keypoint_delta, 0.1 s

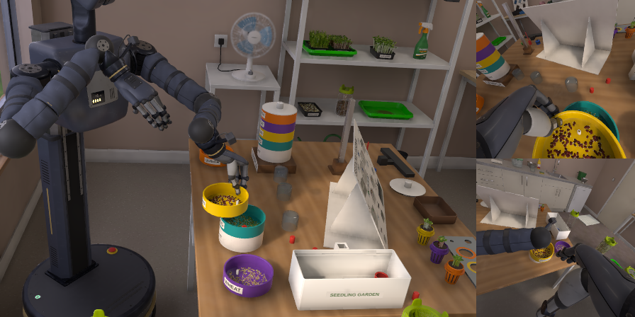R -199 528 1290, 20 94 28, 83 0 -56, 96, tips 15 -12 123, 21 106 124, 4 106 125, -13 107 122, -28 104 102. L 64 745 1289, 19 93 -31, -73 -8 -67, 0, tips 14 -43 124, 19 -54 125, 4 -53 125, -12 -49 121, -28 -51 109. Base. Camera 885, 4 44 90, 100 -8 0

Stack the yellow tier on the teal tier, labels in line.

R500500500i500500500 L518502499500499498500499498t506467482i501521490m501508497r500501499l500500500
